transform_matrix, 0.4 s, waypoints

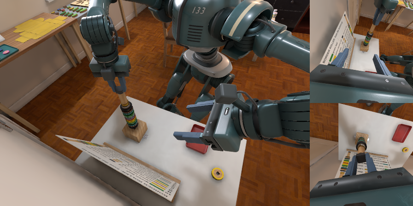R 489 60 349, 0 0 -100, -77 64 0, 25. L 429 332 408, 35 -71 -61, -90 -44 -1, 74. Base. Camera 580 454 728, -31 -53 -79, -80 59 -8
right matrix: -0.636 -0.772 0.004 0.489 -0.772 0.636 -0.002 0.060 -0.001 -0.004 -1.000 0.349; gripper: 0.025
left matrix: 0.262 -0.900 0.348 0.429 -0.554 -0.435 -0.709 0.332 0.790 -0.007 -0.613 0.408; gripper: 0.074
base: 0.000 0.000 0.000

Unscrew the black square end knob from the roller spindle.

right matrix: 0.174 -0.985 0.002 0.489 -0.985 -0.174 -0.006 0.059 0.006 -0.001 -1.000 0.348; gripper: 0.016
left matrix: 0.256 -0.906 0.338 0.429 -0.558 -0.424 -0.713 0.332 0.789 -0.006 -0.614 0.408
